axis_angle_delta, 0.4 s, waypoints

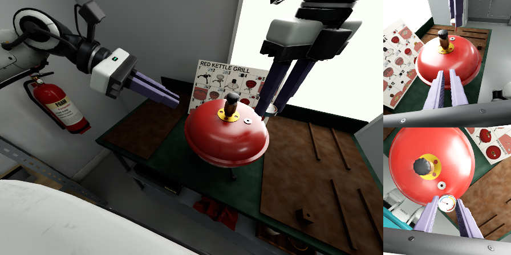R 444 -68 312, 0 1 -100, 58 -82 0, 39. L 407 171 303, 31 -76 -57, -93 -37 0, 13. Base. Camera 146 27 501, 66 23 -72, 33 -94 0

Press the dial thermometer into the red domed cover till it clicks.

right position: 0.9 2.7 -1.0; rotation: -0.12 -0.12 -0.99 2.3; gripper: 2.7
base: 0.0 0.0 0.0
